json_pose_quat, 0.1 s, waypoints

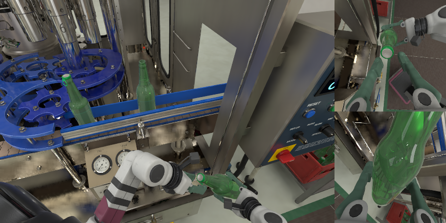R 495 -10 914, 52 68 -51, 78 -15 60, 78. L 392 81 1034, 46 -48 -75, -47 -84 26, 39. Head 29 43. Camera 125 39 1591, 64 35 -68, 48 -88 0
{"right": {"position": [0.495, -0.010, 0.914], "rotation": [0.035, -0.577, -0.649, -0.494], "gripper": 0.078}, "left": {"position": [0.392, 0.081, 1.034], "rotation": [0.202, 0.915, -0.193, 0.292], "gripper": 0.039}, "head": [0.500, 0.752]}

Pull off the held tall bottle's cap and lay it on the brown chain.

{"right": {"position": [0.493, -0.009, 0.916], "rotation": [0.033, -0.576, -0.650, -0.495], "gripper": 0.069}, "left": {"position": [0.401, 0.071, 1.019], "rotation": [0.202, 0.911, -0.195, 0.302], "gripper": 0.038}, "head": [0.514, 0.741]}
